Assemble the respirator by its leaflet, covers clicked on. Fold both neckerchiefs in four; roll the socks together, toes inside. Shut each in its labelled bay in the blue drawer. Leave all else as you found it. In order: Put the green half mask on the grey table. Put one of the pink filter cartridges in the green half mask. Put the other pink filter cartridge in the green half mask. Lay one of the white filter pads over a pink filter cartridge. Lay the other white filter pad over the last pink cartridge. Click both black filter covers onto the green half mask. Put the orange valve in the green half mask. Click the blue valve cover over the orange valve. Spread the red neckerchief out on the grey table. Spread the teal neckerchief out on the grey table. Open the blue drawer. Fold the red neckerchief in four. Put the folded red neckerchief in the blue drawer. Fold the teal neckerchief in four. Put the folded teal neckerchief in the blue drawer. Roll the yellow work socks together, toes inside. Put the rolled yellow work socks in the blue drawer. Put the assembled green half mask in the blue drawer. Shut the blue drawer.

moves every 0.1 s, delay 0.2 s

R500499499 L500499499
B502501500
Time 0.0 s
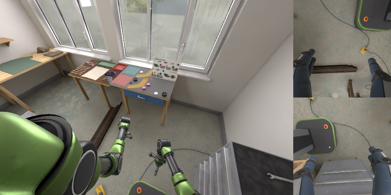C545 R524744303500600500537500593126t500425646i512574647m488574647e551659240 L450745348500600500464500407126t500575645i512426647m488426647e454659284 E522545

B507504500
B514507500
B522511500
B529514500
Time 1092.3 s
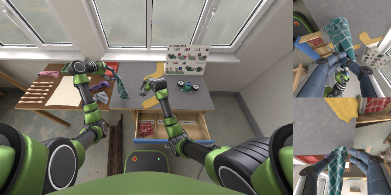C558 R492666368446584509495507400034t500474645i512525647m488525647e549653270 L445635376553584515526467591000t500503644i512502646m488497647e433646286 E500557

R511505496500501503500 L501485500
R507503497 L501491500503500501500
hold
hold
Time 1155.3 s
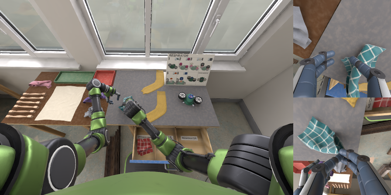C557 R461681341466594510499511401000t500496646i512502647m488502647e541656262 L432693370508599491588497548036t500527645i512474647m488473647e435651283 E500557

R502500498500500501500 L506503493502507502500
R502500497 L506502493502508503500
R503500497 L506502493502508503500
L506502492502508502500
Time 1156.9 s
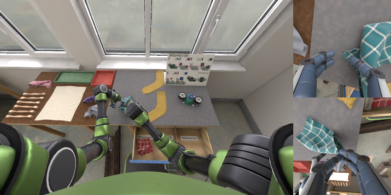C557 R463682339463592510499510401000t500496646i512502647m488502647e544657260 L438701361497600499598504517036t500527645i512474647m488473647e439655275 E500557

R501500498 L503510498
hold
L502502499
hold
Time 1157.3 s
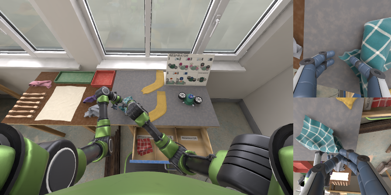C557 R463682339462592510499510400000t500496646i512502647m488502647e544657259 L440706361497600499599504517036t500527645i512474647m488473647e440655274 E500557

hold
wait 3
L500501499
L500502499
L500503499
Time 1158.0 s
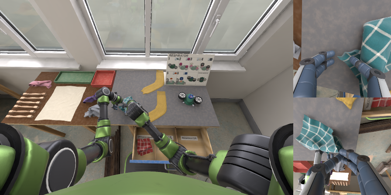C557 R463682339462592510499510400000t500496646i512502647m488502647e544657259 L440706361497600499599504517036t500527645i512474647m488473647e440655274 E500557

L500503499
L500503499
L501503499
L501503499
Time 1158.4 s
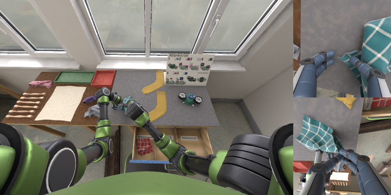C557 R463682339462592510499510400000t500496646i512502647m488502647e544657259 L440707361497600499599503517036t500527645i512474647m488473647e440655274 E500557

hold
hold
Lt500497501i500504500m500505500
L501502499t500496501i500505500m500506500
L502502499i500505500m500506499
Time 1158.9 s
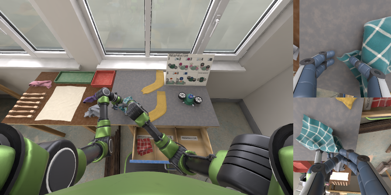C557 R463682339462592510499510401000t500496646i512502647m488502647e544657259 L440707361497600499599503517035t500526645i512474647m488474647e440655274 E500557

L503502499t500495500i500505500m500506500
L503503499t500495500i500505500m500506500
L503502499t500495500i500505500m500505500
L503502499t500495500i500505500m500506500
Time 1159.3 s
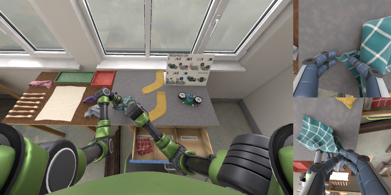C557 R463682339462592510499510400000t500496646i512502647m488502647e544657259 L441707361497600499599503517024t500521645i512480647m488481647e440655274 E500557

L503503499t500496500i500505500m500506500
L503503500t500496500i500505500m500505500
L504502499t500496501i500505500m500506500
L504502499i500505500m500506500
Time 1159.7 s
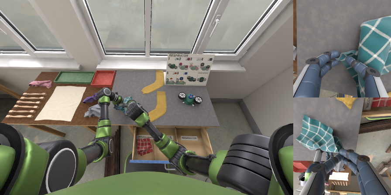C557 R463682339462592510499510401000t500496646i512502647m488502647e544657259 L442707362497600499599503517011t500515645i512486647m488488647e440655274 E500557

L504503499t500496501i500505500m500506500
L503503499t500496500i500505500m500506499
L502503499t500496500i500505500m500507499
L502502499t500496500i500506499
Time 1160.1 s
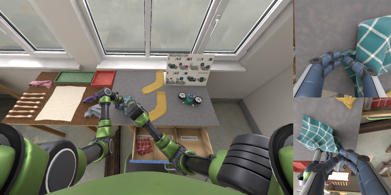C557 R463682339462592510499510400000t500496646i512502647m488502647e544657259 L443707362497600499599503517001t500510645i512491647m488493647e440655274 E500557

L501502499t500496501i500506500
Lt500501501i500506500
Lt500491496i500508496m500509496
Lt500481489i500516491m500518491
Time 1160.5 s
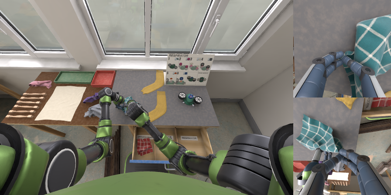C557 R463682339462592510499510401000t500496646i512502647m488502647e544657259 L443707362497600499599503517000t500507646i512495648m488497647e440655274 E500557

Lt500474484i500521488m500522488
hold
hold
hold
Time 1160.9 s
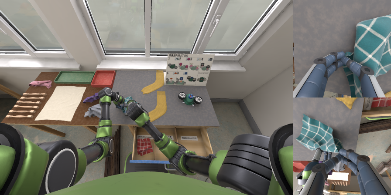C557 R463682339462592510499510400000t500496646i512502647m488502647e544657259 L443708362497600499599503517000t500504644i512498646m488501646e441655274 E500557

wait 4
L499498498
L498495498
L496491498
L495488498
L494486497t500478487
